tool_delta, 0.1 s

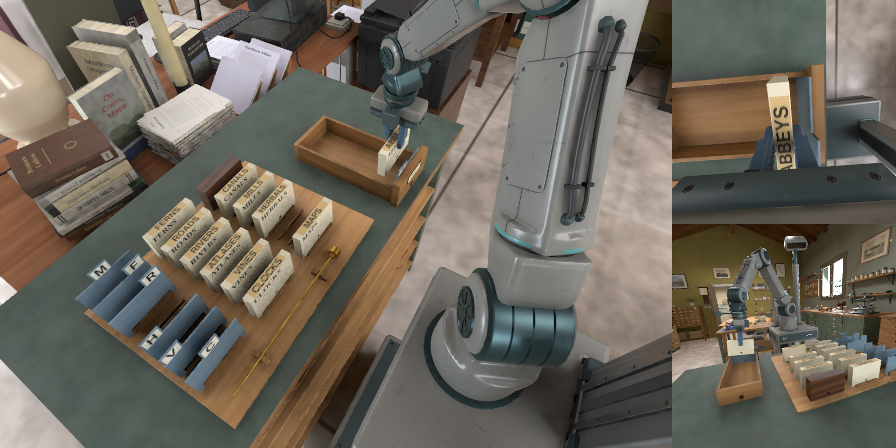R 127 566 650, 4 100 8, 84 0 -54, 20. Base. Camera 697, -1 81 59, 100 2 0

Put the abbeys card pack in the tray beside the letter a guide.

R499500502500500500480 B500500500
